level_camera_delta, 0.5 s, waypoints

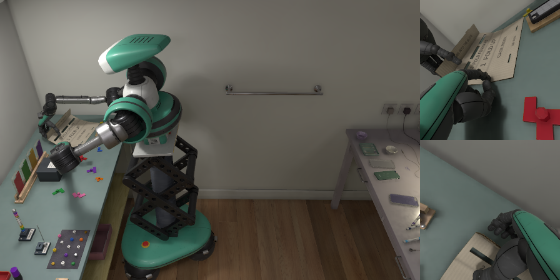R -876 1267 1675, 29 96 -6, -94 29 16, 73, tips 15 2 125, 21 90 125, 4 91 125, -13 91 121, -27 93 108. L -767 1330 1566, -8 96 25, 31 26 -91, 0, tips 33 -78 94, 29 -110 121, 5 -40 64, -10 -37 59, -22 -37 54. Base. Camera 1322, 0 61 79, 100 0 0

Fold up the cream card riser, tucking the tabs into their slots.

R509498498500501495500t500499500i500501501m500500500r500500500l500500501 L499512497495500498500t500500501i497513504m500500500r500500500l500501501 B500500500
